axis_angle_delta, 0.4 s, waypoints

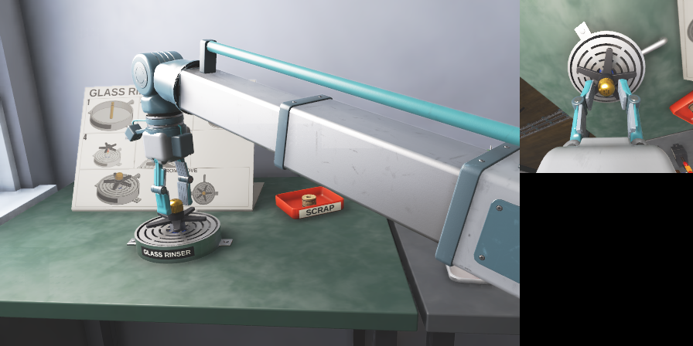R 870 -134 84, 0 0 -100, 4 -100 0, 40. Base. Camera 270 370 362, 59 -75 -29, -79 -61 -6

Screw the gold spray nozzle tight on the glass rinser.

position: 0.0 0.0 0.0; rotation: 0.00 0.00 1.00 59.4
